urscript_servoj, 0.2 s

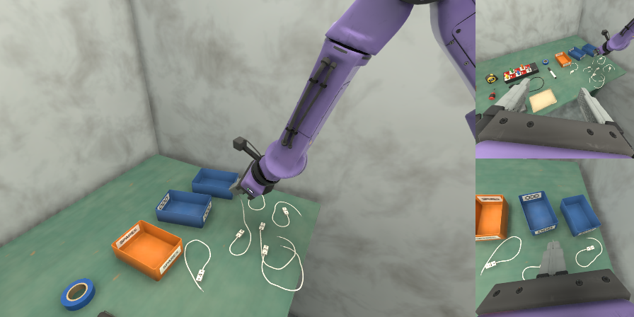R joints 145 18 -30 123 15 28 148, 428 -554 144, 41 -54 -74, -58 -78 24, 0. L joints 127 51 71 121 100 34 -15, 488 5 403, 40 -75 -52, -92 -36 -19, 94. Torso joints 779. Camera 516 -59 540, -16 -85 -51, -98 18 0
servoj([2.5314, 0.3085, -0.5294, 2.1547, 0.2631, 0.4877, 2.5869]) # right
rq_move(255) # right
servoj([2.2144, 0.8925, 1.2328, 2.1052, 1.7528, 0.5890, -0.2658]) # left
rq_move(0) # left
set_torso([0.779])

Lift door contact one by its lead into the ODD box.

servoj([2.5505, 0.1371, -0.4837, 2.2443, 0.4676, 0.6300, 2.5906]) # right
servoj([2.2151, 0.8929, 1.2327, 2.1061, 1.7521, 0.5888, -0.2647]) # left
